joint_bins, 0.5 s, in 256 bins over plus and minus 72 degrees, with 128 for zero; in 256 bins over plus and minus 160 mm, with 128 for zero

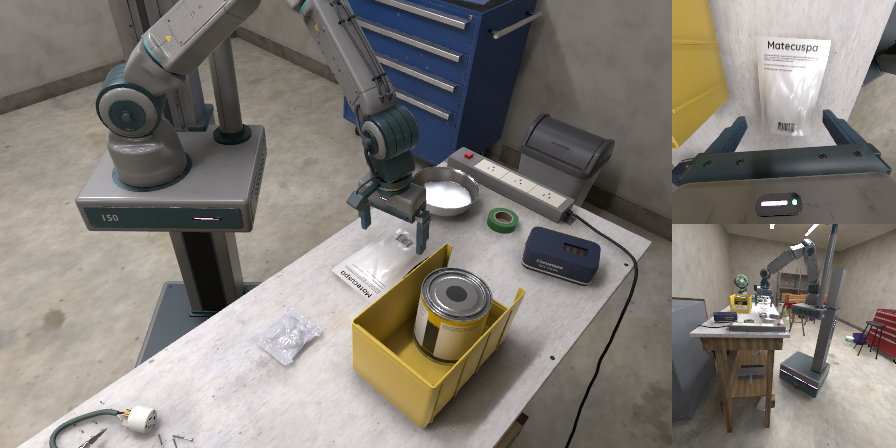R joints -98 44 -44 101 46 50 -111, 259 501 958, -4 10 -99, -61 -79 -6, 110. Torso joints 569. Camera 933 396 1589, -74 0 -67, -1 100 1

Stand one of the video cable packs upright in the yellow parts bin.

130 132 129 127 137 132 135 255 129
